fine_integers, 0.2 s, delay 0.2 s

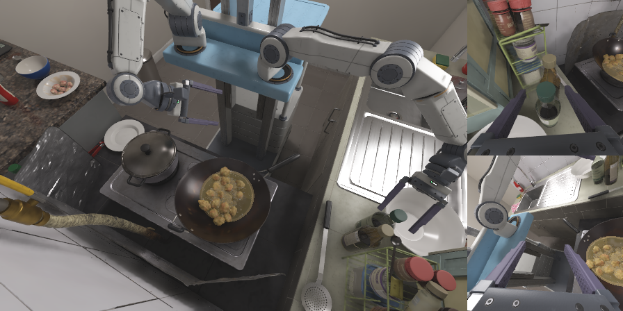R 574 100 1205, -62 54 -57, 75 22 -62, 80. L 597 691 1055, 79 -26 -56, -31 -95 0, 80. Camera 945 346 1674, -45 -23 -86, -44 90 -1
57433,10030,120488,-15309,-15469,777,8000,59733,69091,105521,26194,-4095,13904,8000

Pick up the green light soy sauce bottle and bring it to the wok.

57432,10031,120488,-15309,-15469,777,8000,59755,68967,101622,26190,-4101,13903,8000
